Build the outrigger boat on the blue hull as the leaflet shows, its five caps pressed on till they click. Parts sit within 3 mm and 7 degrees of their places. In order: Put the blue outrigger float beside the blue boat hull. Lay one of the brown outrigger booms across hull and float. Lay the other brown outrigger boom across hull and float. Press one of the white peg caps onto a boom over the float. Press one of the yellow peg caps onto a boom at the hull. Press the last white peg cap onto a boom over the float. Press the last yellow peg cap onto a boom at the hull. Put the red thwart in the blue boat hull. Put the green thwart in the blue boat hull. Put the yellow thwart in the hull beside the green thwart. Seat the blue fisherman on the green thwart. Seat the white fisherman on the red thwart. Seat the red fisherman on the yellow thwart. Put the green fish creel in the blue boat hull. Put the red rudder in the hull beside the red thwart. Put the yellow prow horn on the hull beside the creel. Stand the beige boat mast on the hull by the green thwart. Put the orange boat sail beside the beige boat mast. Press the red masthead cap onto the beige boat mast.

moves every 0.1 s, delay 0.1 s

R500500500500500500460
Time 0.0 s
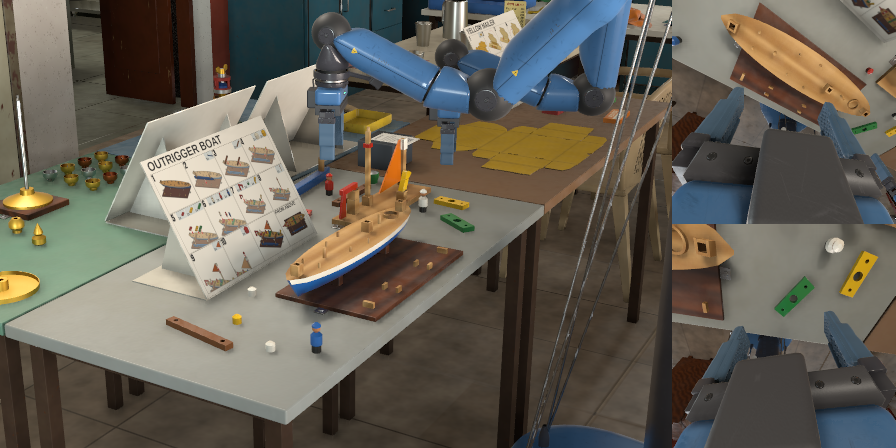C521 R566685852500600500517500599094e643644840 L500656768500600500516500599094e573623748

R503499506500500501460
R508496517500500503460
R514494528501500505500
R518493538502500507460 L501499500
R520492544502500509466
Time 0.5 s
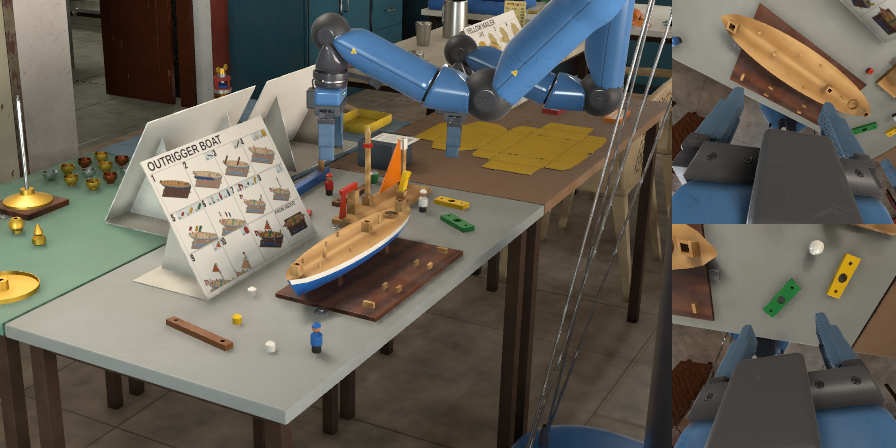C521 R572682863493600501516500599060e650644838 L500656768500600500516500599094e573623748

R522492546502500510500
R522491547502500510500
R521491548502500510500
R520491545503500510500
R519492541503500508500
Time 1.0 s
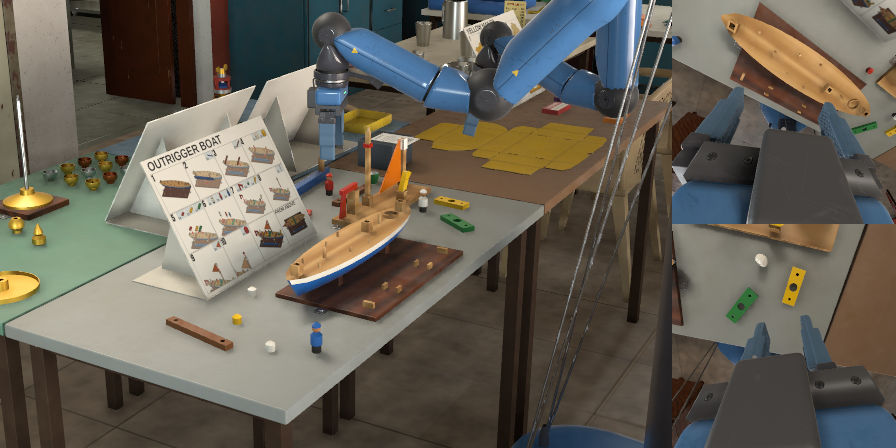C521 R584678889473596504516501599040e654644833 L500656768500600500516500599094e573623748

R516494534502501506500
R512495526501501504500
R507497516501500503500
R503499507
hold
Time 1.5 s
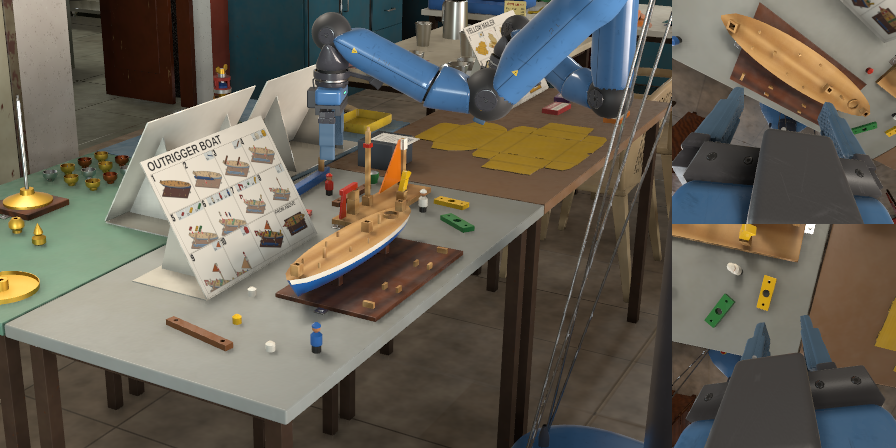C521 R590676901466594505517500599040e652644833 L500656768500600500516500599094e573623748

hold
hold
R500499500 B502500504
B505500513
B511500525
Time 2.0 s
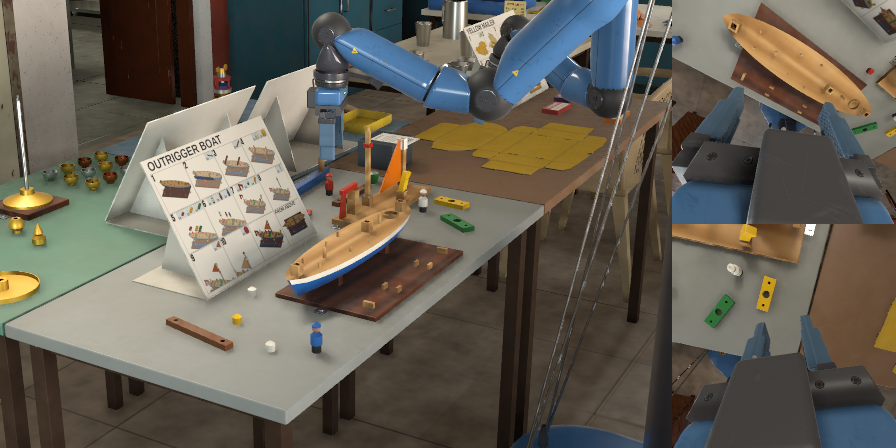C521 R587675900466594505515500599040e650644833 L500656765500600500514500599094e573623747

R498500499 B516501536
B521501547
B525502557
B528502565
B530502570
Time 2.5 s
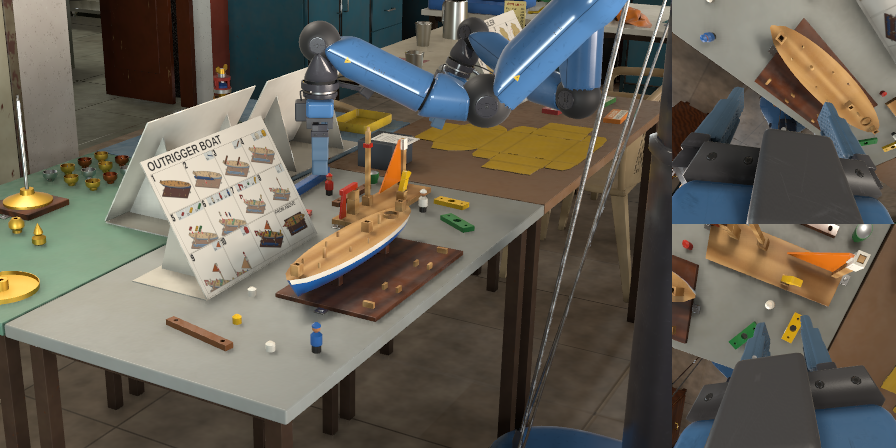C521 R553676884466594498495500600040e628644831 L493656736500600500495500600094e569623731

B531502573
B532503575
B532503574
B530502570
B528502565
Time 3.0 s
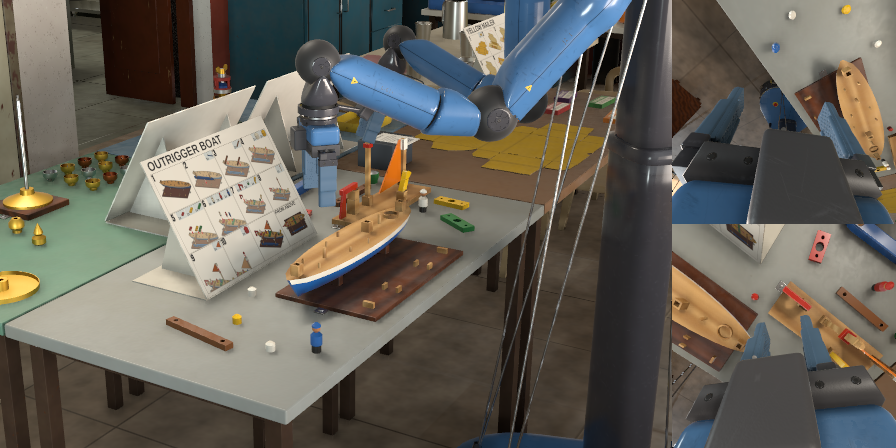C521 R511676851467594489468500595040e598644821 L495656691500600500467500595094e569623709

B525502558
B521501548
B516500538
B511500527
B506500514
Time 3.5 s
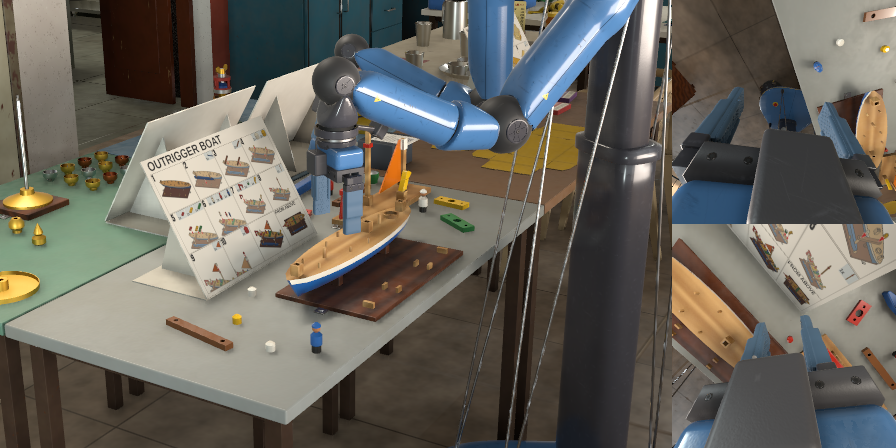C521 R491676825470594484452500588040e582644811 L503656665500600500452500588094e573623695

hold
hold
hold
hold
hold
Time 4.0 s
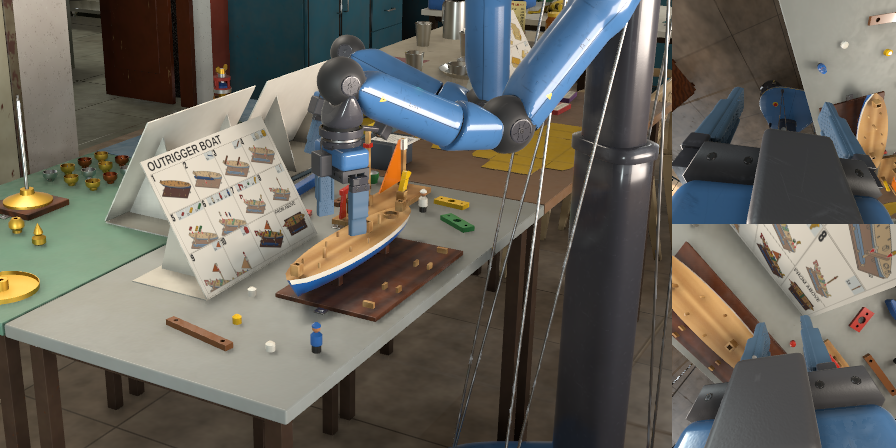C521 R491675825470594483451500587040e581644811 L503656665500600500451500587094e573623695

hold
R500502500 L500502500
R500507500e500507500 L500507500e500507500
R501514500e500516500 L501514501e500516500
R500521500e500521500 L501520501e500521500
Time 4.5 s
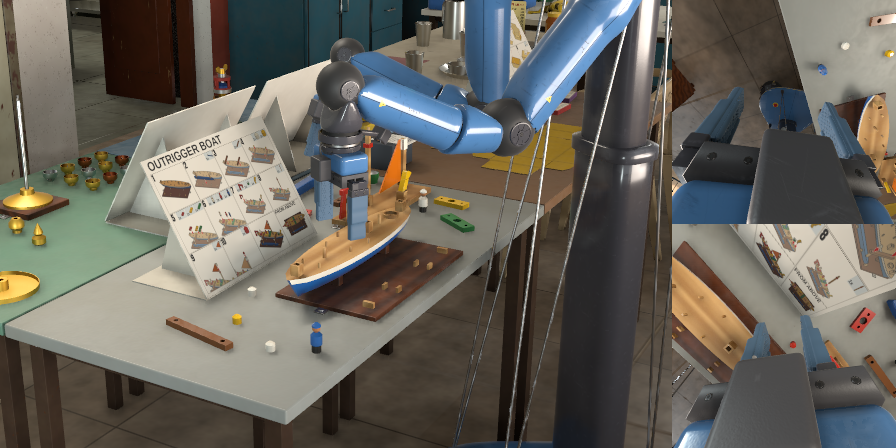C521 R491679824470594483451500587040e581648810 L503660665500600500451500587094e573626695

R500525500e501521500 L500525500e501522500
R500524500e501520500 L499525499e501521500
R500521500e500520500 L500521499e500520500
R500520500e500520500 L500519500e500520500
R501519500e500520500 L501519501e500520500
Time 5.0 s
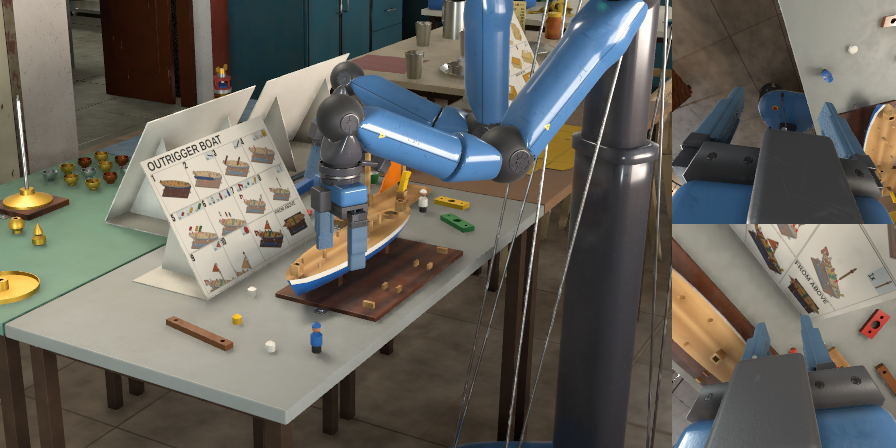C521 R491692824470594483452500587040e582659810 L503673665500600500451500587094e573638695

R501519500e500520500 L501519501e500520500
R500519500e500520500 L500519500e500520500
R500517500e499520500 L500517500e499519499
R500511500e498518501 L500511500e498516499
hold
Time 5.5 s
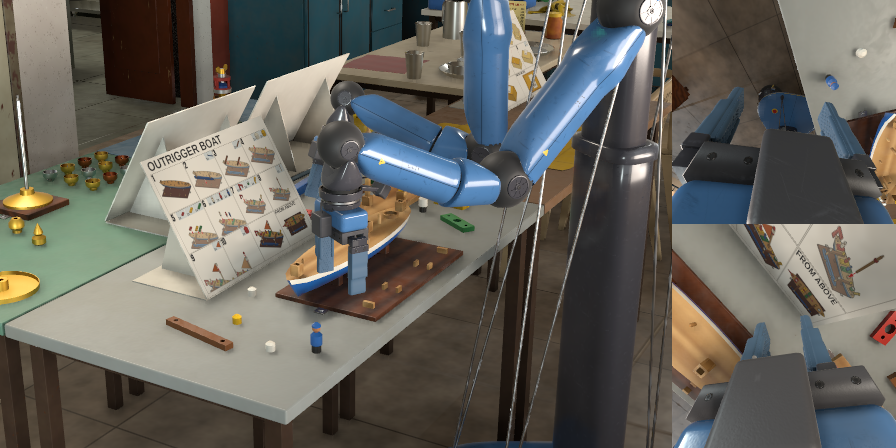C521 R491701824470594483451500587040e582668810 L503682665500600500451500587094e573647695

hold
hold
hold
hold
R499494508500498499500
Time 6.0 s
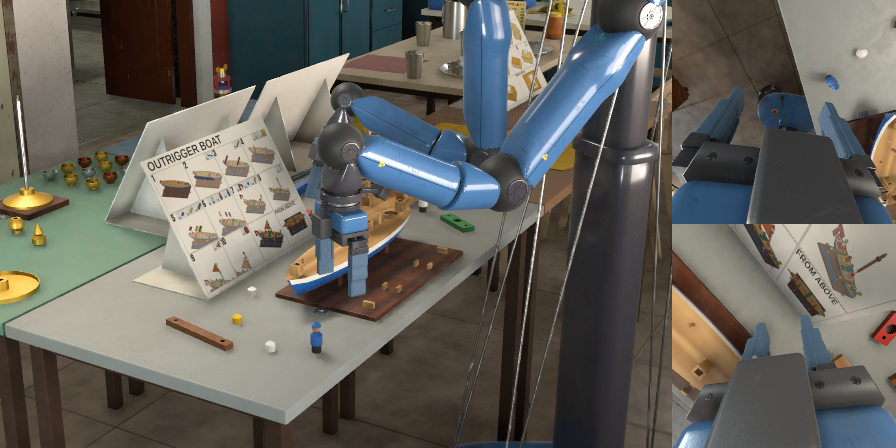C521 R491701824470594483451500587040e581670811 L503682665500600500451500587094e573649695

R498489517501497498500
R496492530502495498500
R495499540502493497500
R494504546503492496500
R494506549504491495500
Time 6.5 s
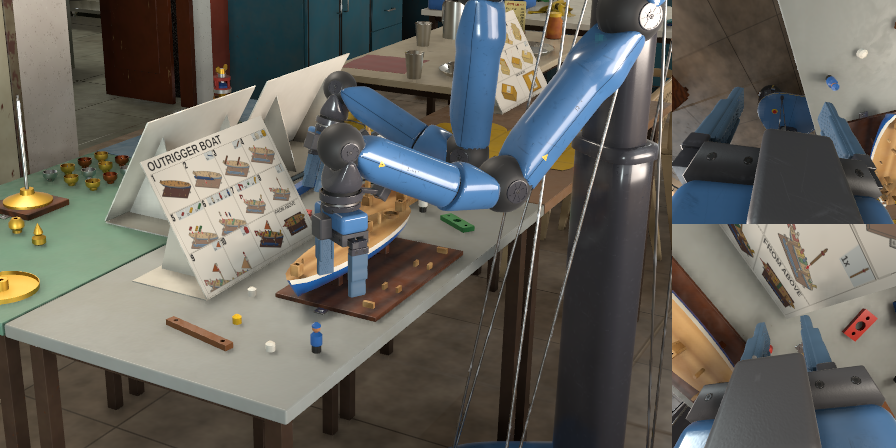C521 R489699842476596483442500581040e569670816 L503682665500600500451500587094e573649695

R494506550504490495500
R494507550504490496500
R494507550504490496500
R494507551505490495500
R494507551506490496500
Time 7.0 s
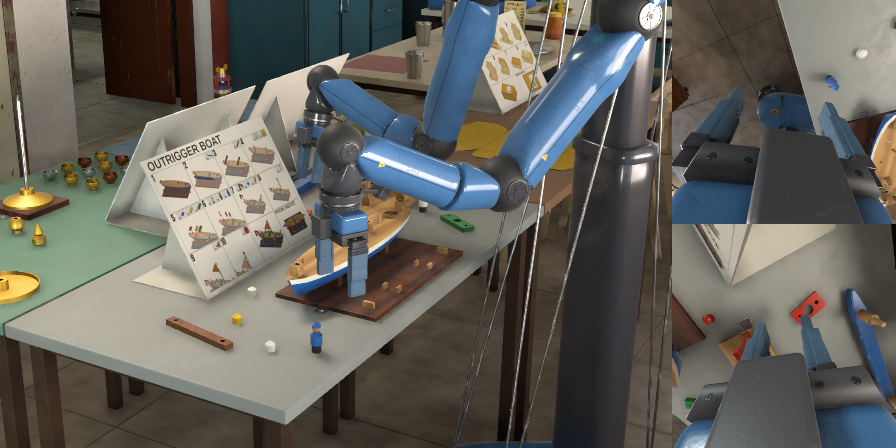C521 R486703870488598486427501569040e553666830 L503682665500600500451500587094e573649695

R494507551506490496500
R493506551505490496500
R493506550505490497500
R493507550506491498500
R493507549506491498500
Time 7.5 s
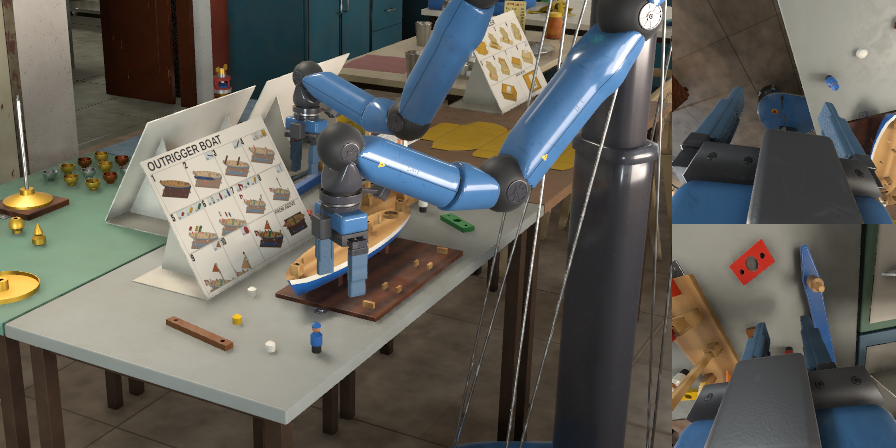C521 R482707898496600493416500554040e541657846 L503682665500600500451500587094e573649695

R494507545505492498500
R495508538504494498500
R496511527504495499500
R497512517503496500500
R498508508
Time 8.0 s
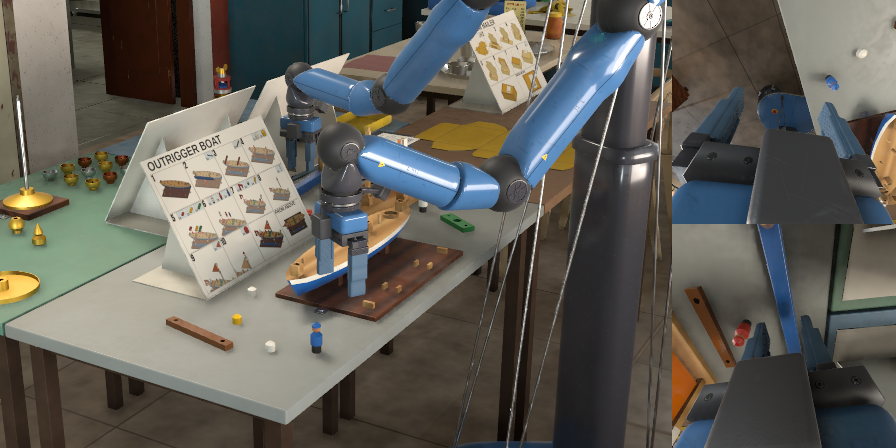C521 R480712916500600499410500543040e534647858 L503682665500600500451500587094e573649695

R499502502501500500500
hold
hold
hold
R501509500
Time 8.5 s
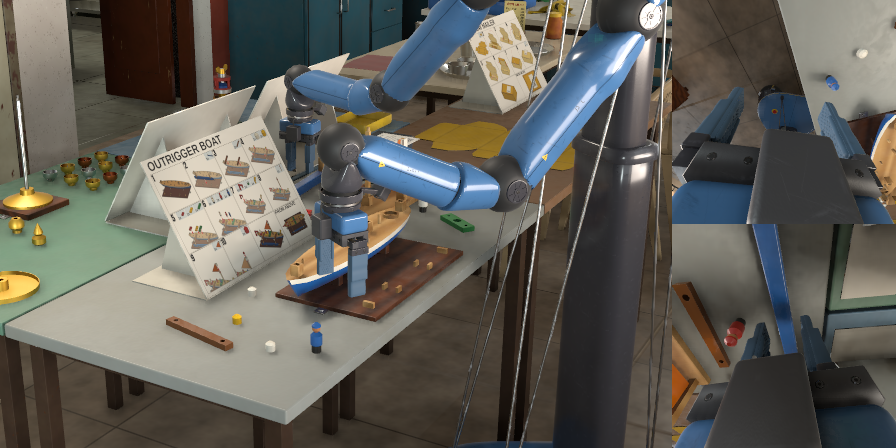C521 R480713917500600500410500543040e534647858 L503682665500600500451500587094e573649695

R501519500
R501522500
R500522500
R500519500
R500515500
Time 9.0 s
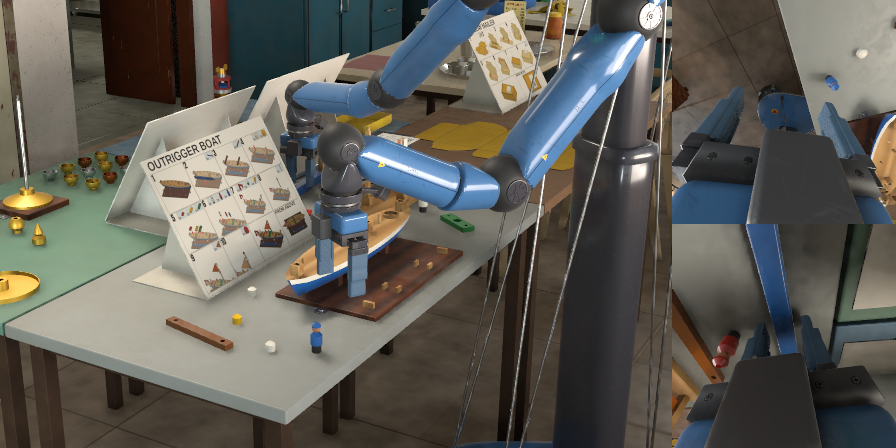C521 R480724917500600500410500543040e532645860 L503682665500600500451500587094e573649695

R500508500
hold
hold
R501500500500500500472
hold
hold
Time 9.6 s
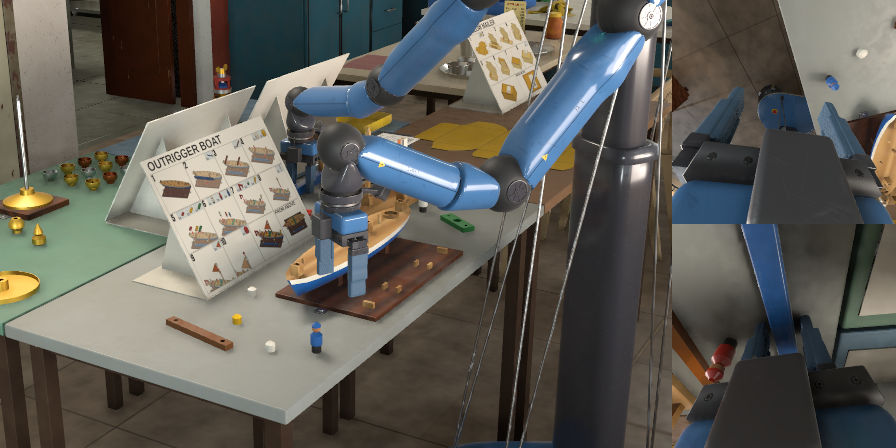C521 R480726917500600500410500543038e532644860 L503682665500600500451500587094e573649695

hold
R500499500
hold
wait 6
R500486500
R501473499
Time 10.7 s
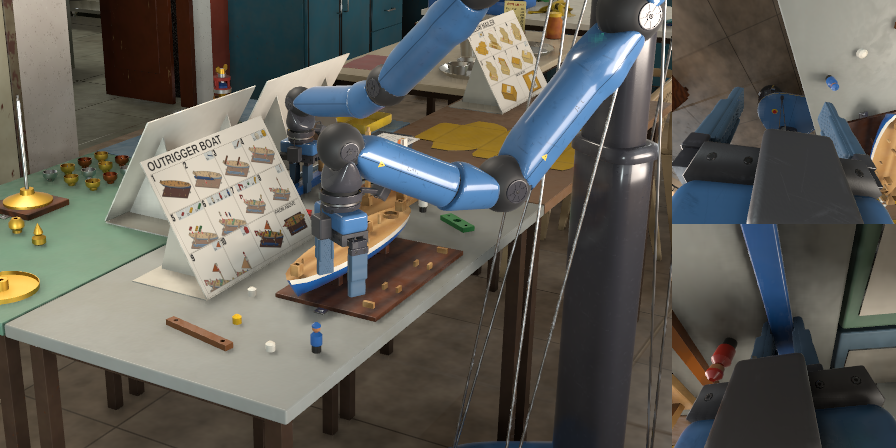C521 R480726917500600500410500543023e532645860 L503682665500600500451500587094e573649695

R506468494
R512468487
R518470481
R521474478
R520479479
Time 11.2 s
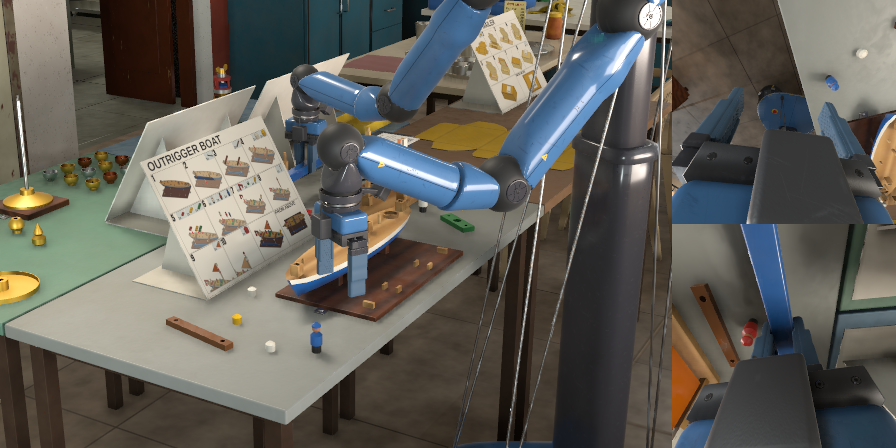C521 R486709911500600501410499543023e541655850 L503682665500600500451500587094e573649695

R517484481
R514487485
R510490489
R506495494
hold
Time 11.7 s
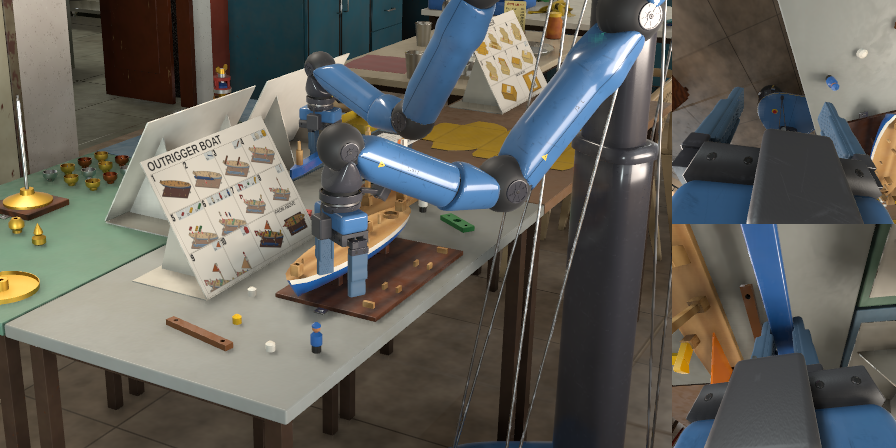C521 R494701902500600500410500543023e546660844 L503682665500600500451500587094e573649695

hold
hold
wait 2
R500497500 L500498499
R500492500e500493500 L500492500e500492500
R500484500e500484500 L500484500e500484500
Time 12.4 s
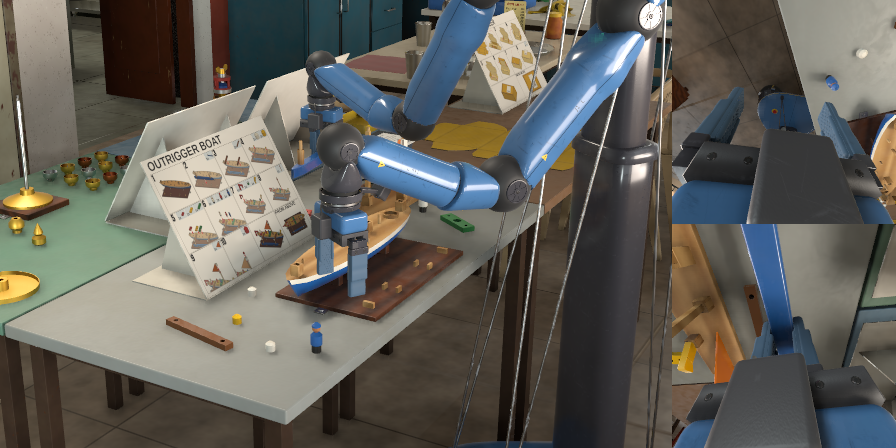C521 R494700902500600500410500543023e546659844 L503681665500600500451500587094e573647695

R501477500e500479500 L501478500e500479500
R501473500e500479501 L501474500e499478499
R501475500e499479501 L501475500e499479499
R500479500e500480500 L500479500e500480500
R500480500e500480500 L500481500e500480500
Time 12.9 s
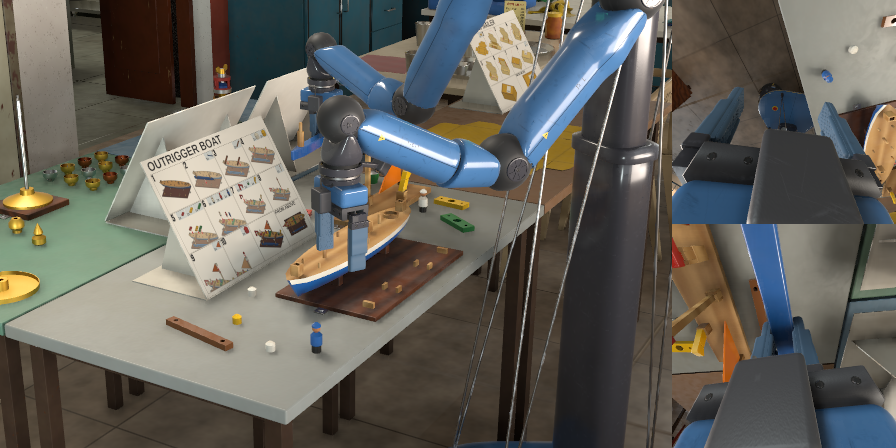C521 R494688902500600500410500543023e546647845 L503669665500600500451500587094e572636695

R500479500e500480500 L500480500e500480500
R500480500e500480500 L500480500e500480500
R500482500e500480500 L501482500e501480500
R500487500e501481499 L501487500e502482501
R501494500
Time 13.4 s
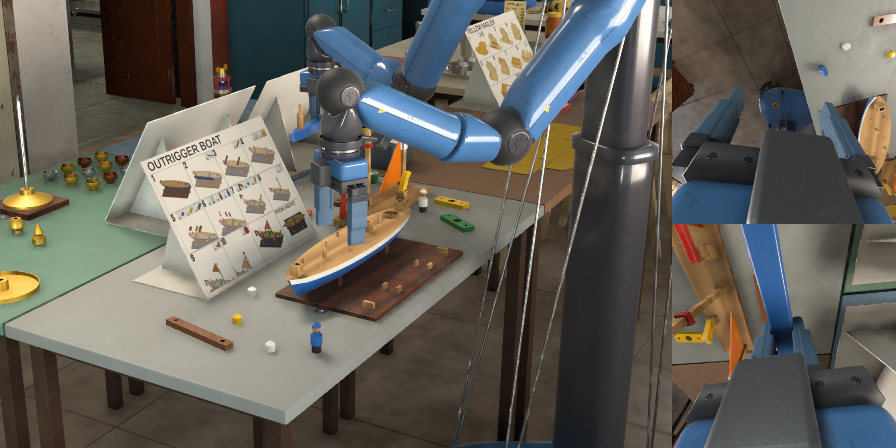C521 R494677902500600500410500543023e546636844 L503658665500600500451500587094e573625695

hold
hold
hold
hold
R499493491500500501500
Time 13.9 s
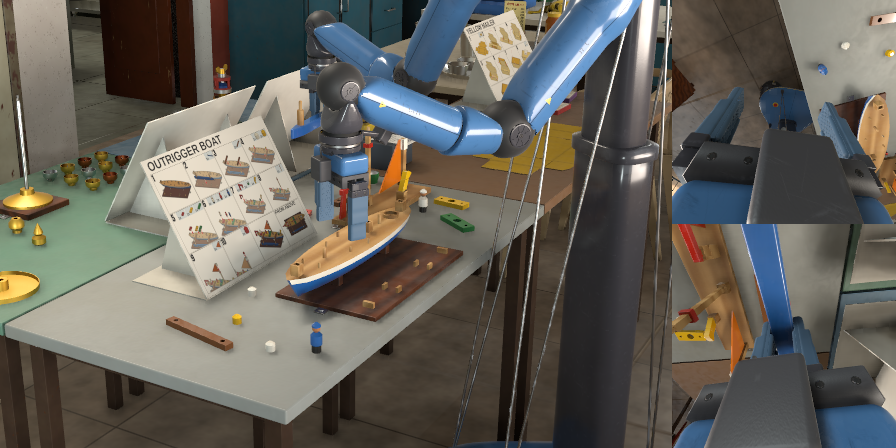C521 R494677902500600500410500543023e546636844 L503658665500600500451500587094e573625695

R497488480501501501500
R496494466502501502500
R494502455
R493507449500500501500
R493509447
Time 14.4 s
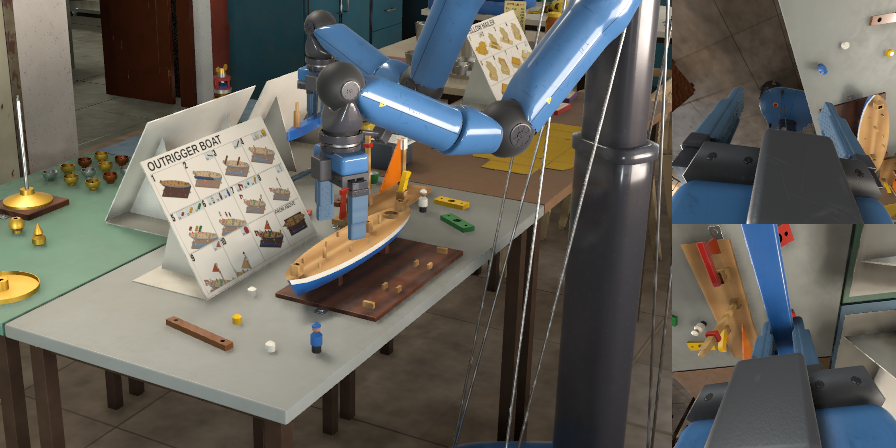C521 R491675886498600502410497544023e551641832 L503658665500600500451500587094e573625695

R494511447499501500500 L500499500
R494511447498501499500
R494511447498501498500
R494511447498501498500
R495510446
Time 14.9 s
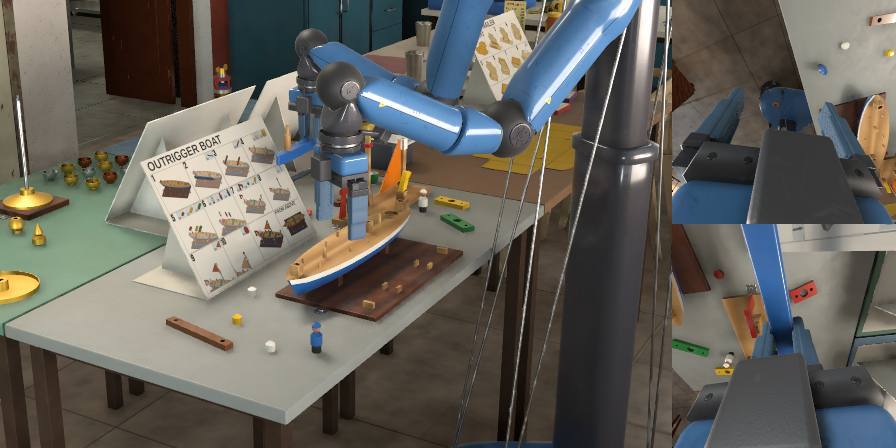C521 R487682856500600501411499546023e557644821 L503658665500600500451500587094e573624695

R497510446499501500500
R502511447
R507511448499501500500
R515512450
R522512452499501500500
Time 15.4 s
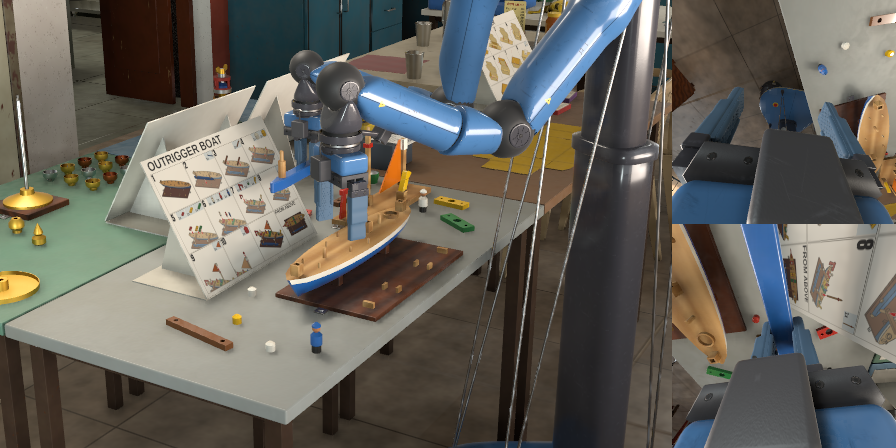C521 R488688826500600500412500547023e567646814 L503658665500600500451500587094e573624695

R529511455
R534511459499501500500
R537511461
R538511462500501500500
R539511463
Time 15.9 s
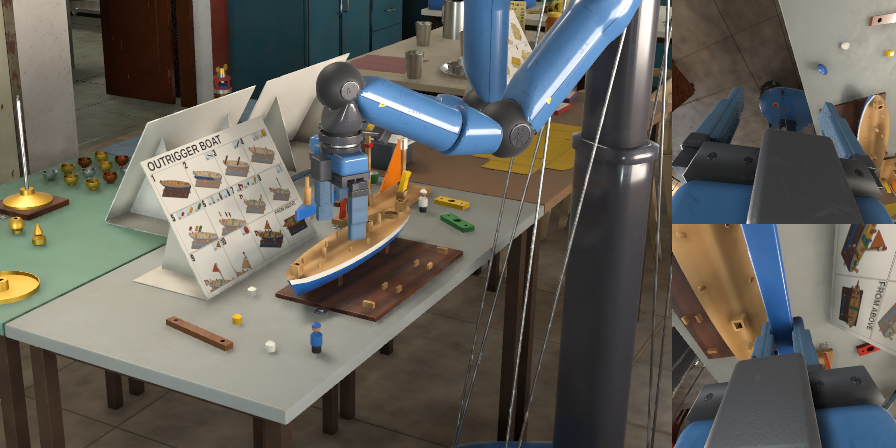C521 R505695802500600501413500549023e586646815 L503658665500600500451500587094e573624695

R539511463499501500500
R539511463
R538512463499501499500
R538515463499501499500
R536519465
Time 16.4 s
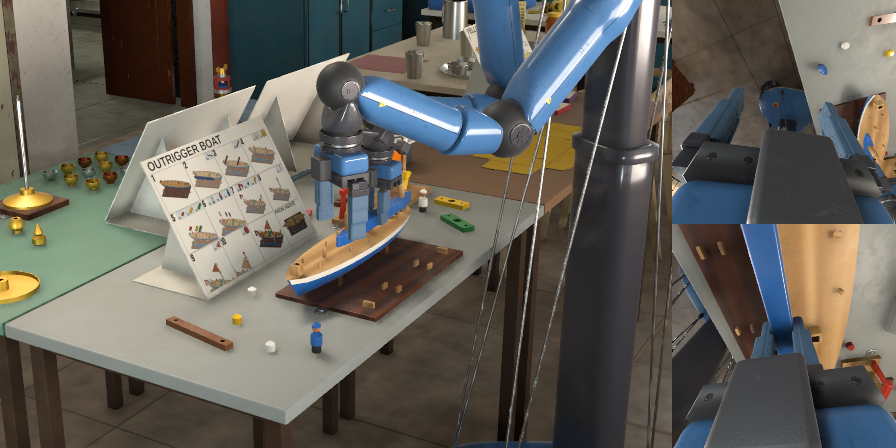C521 R524700784499600501414499550023e594644824 L503658665500600500451500587094e573624695

R530525471
R522529478499501499500
R512528488
R504523495
R501513499
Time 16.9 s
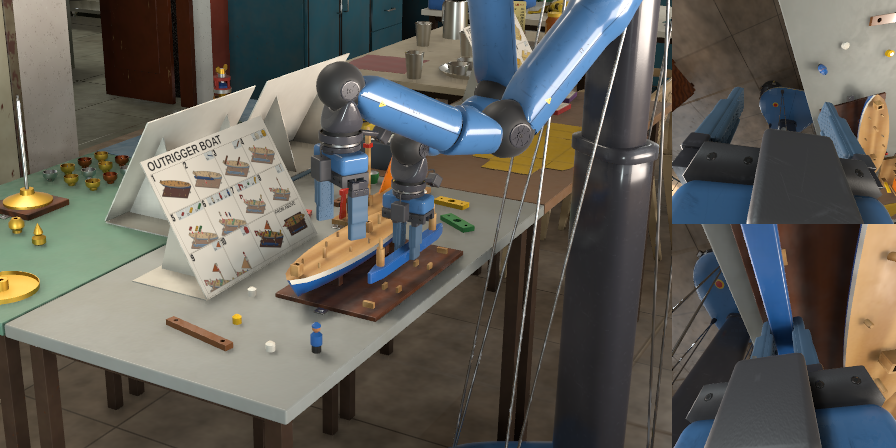C521 R539715770500600500414500551023e589643830 L503658665500600500451500587094e573624695

hold
hold
hold
R500504501504500506500
R500507503507500512500
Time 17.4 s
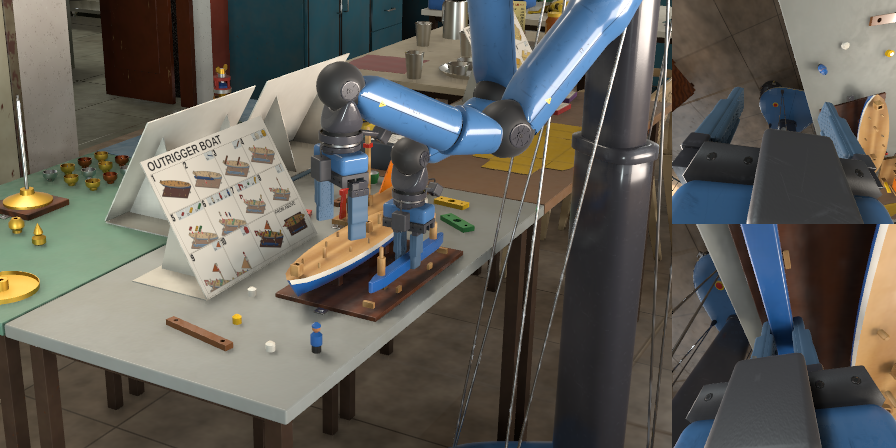C521 R538718770499600501414499552023e588643830 L503658665500600500451500587094e573624695

R500507503507499511500
R500506501505499508500
R500505500
R501503500
R503501499500500500500
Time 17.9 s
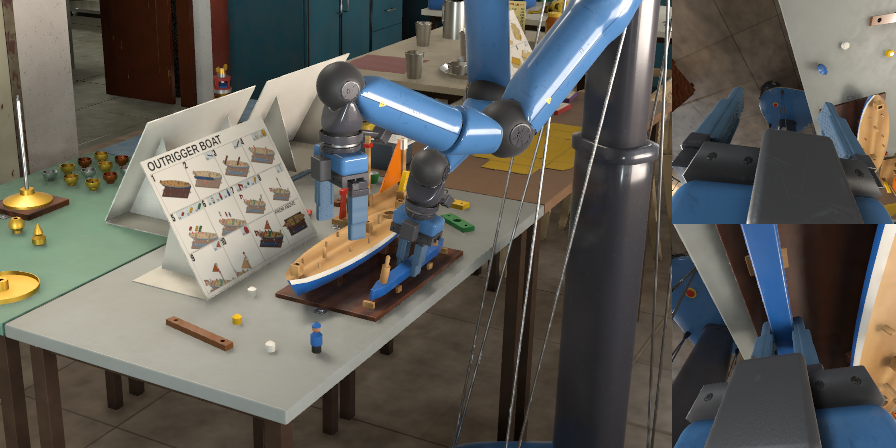C521 R539721771484598510415481550023e586643832 L503658665500600500451500587094e573624695

R504501498
R502502498497501493500
R501504498494500487500
R499503496494500488500
R496501494495500492500
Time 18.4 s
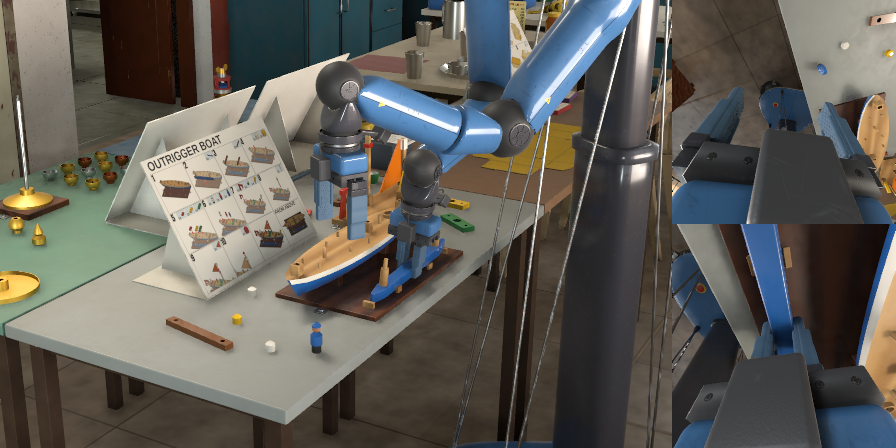C521 R539722770496600506414494551023e587644829 L503658665500600500451500587094e573624695

R497501495496500497500
R498502497
R498503498497500501500
R499503498497500501500
R499502499499500501500
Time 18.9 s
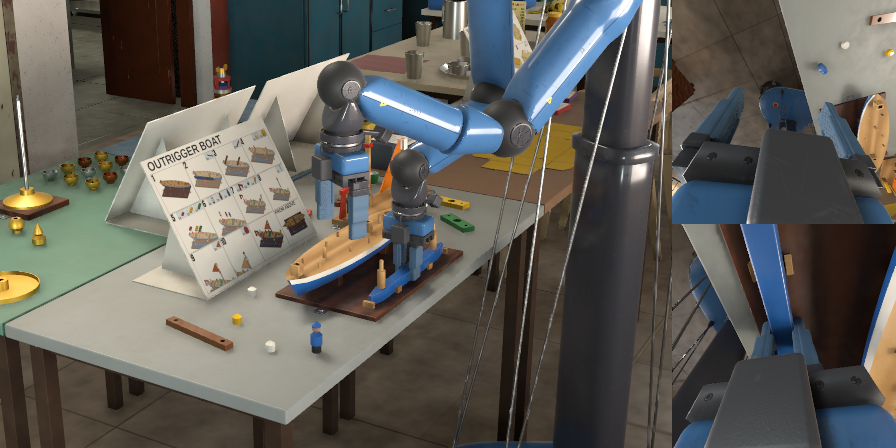C521 R539724769500600500414500551023e588644828 L503658665500600500451500587094e573624695

hold
hold
hold
R499501498500500501513
hold
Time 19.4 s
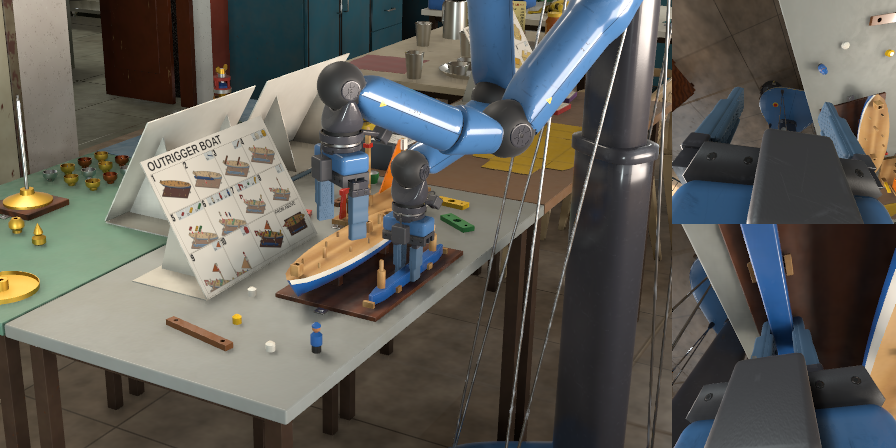C521 R539724769500600500414500551023e588644828 L503658665500600500451500587094e573624695

R499501498499500500500
hold
hold
hold
hold
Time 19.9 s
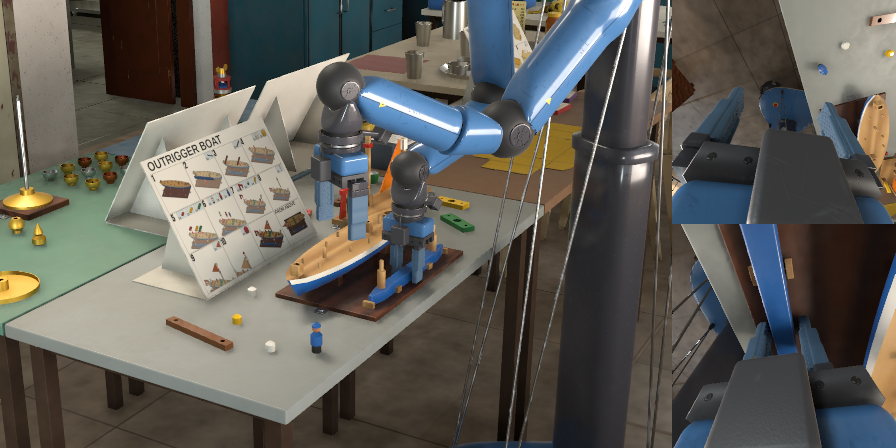C521 R538724769500600500414500551036e588644828 L503658665500600500451500587094e573624695

hold
hold
hold
R501501500
hold
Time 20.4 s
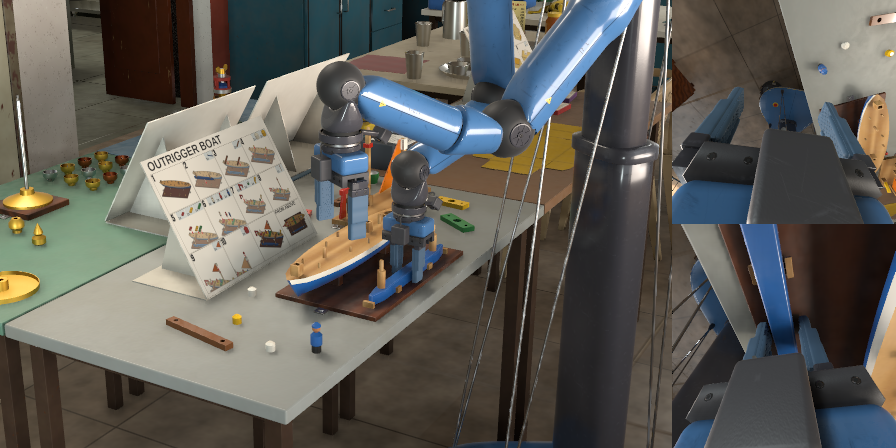C521 R538724769500600499414500551036e588644828 L503658665500600500451500587094e573624695

R500500501
hold
hold
R500489500
R500476500
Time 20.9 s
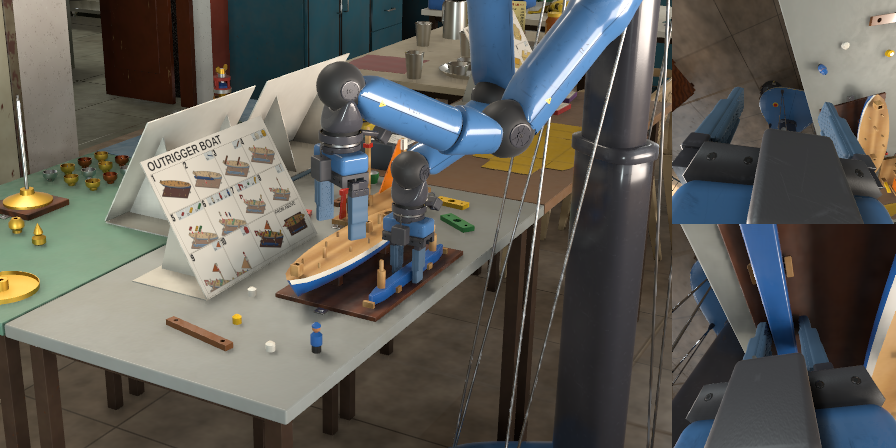C521 R538724769500600500414500551036e588644829 L503658665500600500451500587094e573624695

R500463500
R500454500
R500449500499500501500
R499447501
R495448506499500500500
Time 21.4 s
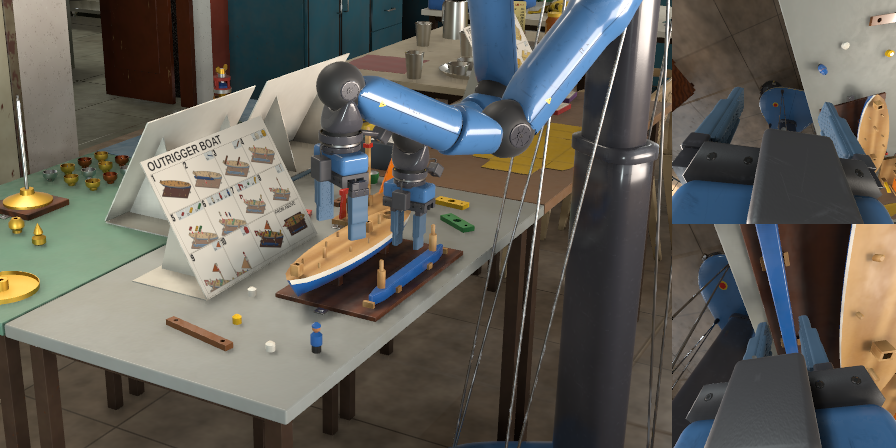C521 R538700769498600498414500551036e590643831 L503658665500600500451500587094e573624695

R490450512499500500500
R482459523499500501500
R474471533
R469484539499500501500
R467495542
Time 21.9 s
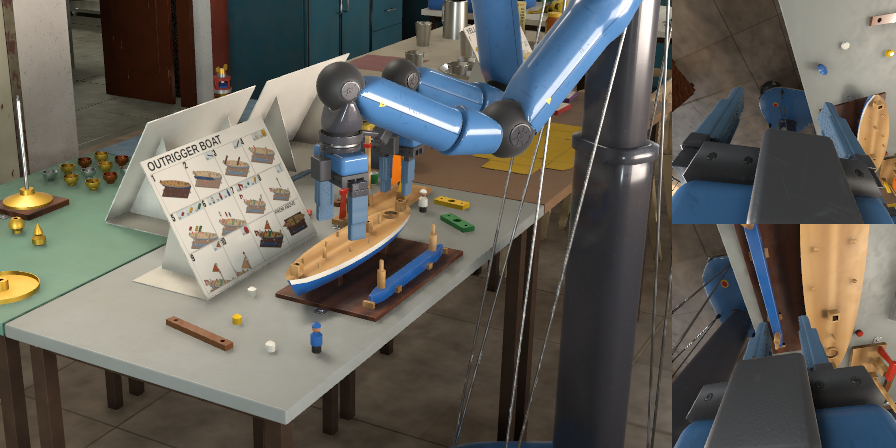C521 R529678781497600495414500551036e595643824 L503658665500600500451500587094e573624695

R466501544500500502500 L500500500
R465503544500500502500
R465503544499500502500
R465503544499500502500
R466504545500500502500
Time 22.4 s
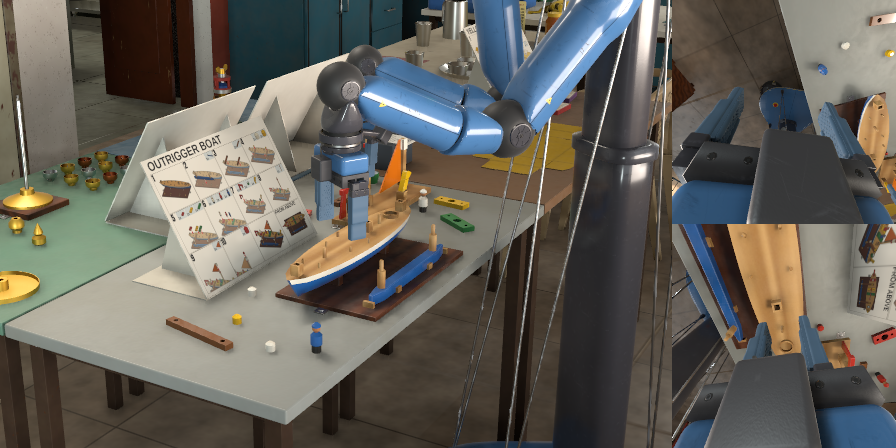C521 R511679805495600492414500551036e588645813 L503658665500600500451500587094e573624695

R468504546500500502500
R472503549
R478503551500501501500
R486504553500501501500
R493504555500500502500
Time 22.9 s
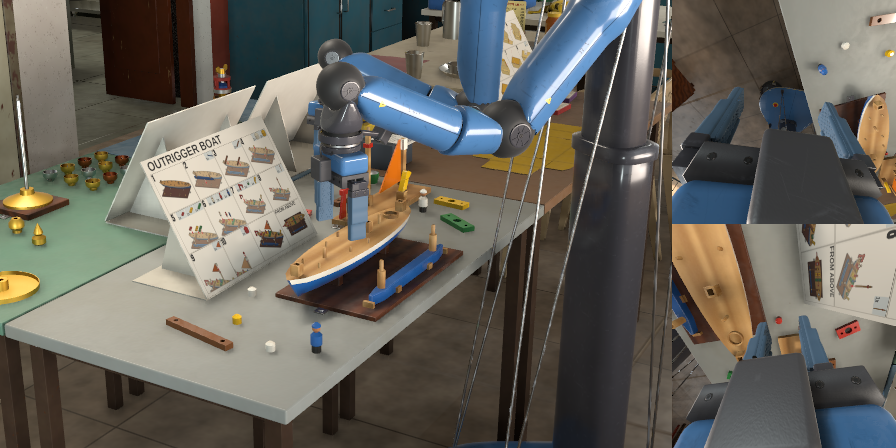C521 R496681831493599490414499551036e572646814 L503658665500600500451500587094e573624695

R501503555
R507503555500500501500
R511503555
R514503555500500501500
R515504554499500501500
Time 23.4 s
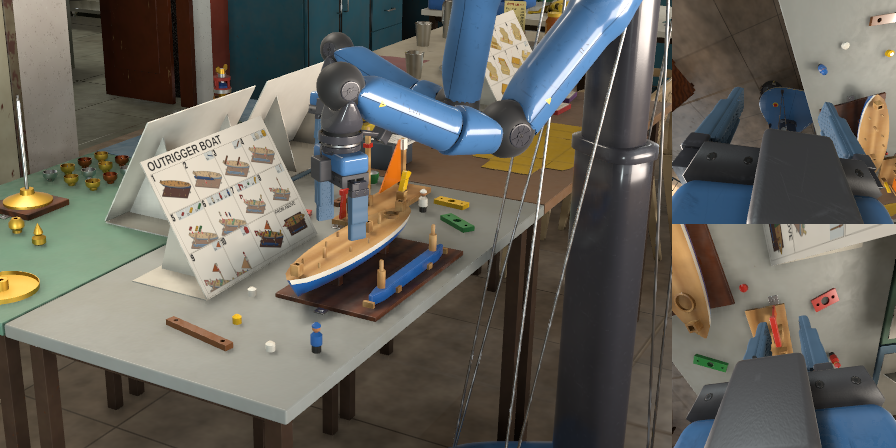C521 R499682861491599489414498551036e565645821 L503658665500600500451500587094e573624695

R515504554
R515504554499500499500
R515506553498500499500
R514512551
R513521548499501500500
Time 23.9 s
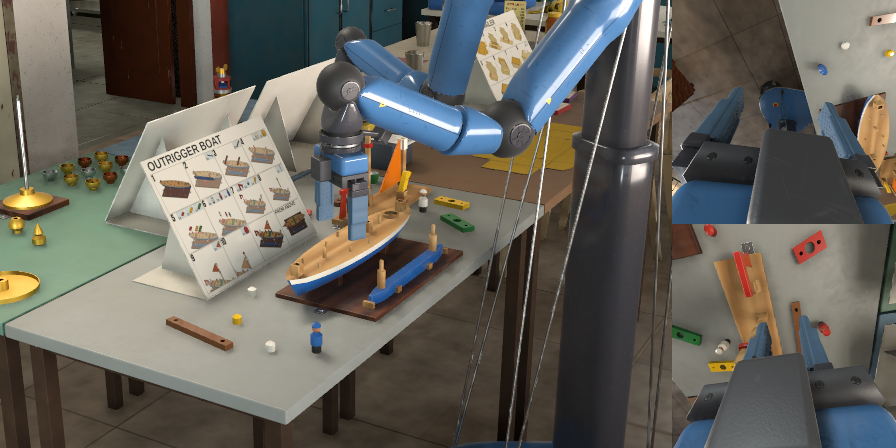C521 R508685890490598485414500551036e558642836 L503658665500600500451500587094e573624695

R511533539
R508543528500500501500
R505546516500500501500
R502543508
R501535502
